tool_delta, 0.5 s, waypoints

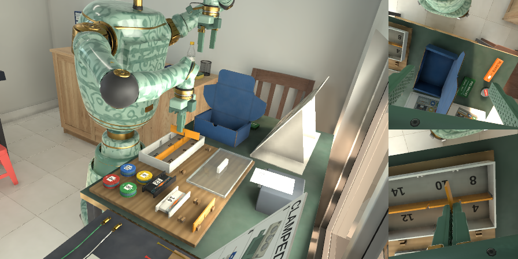R -7 431 887, 0 100 0, 43 0 90, 2. L 68 182 1142, 0 100 0, 43 0 90, 110. Camera 519, 4 44 90, 100 -10 0

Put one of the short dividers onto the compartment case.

R509514500500500508498 L500500500
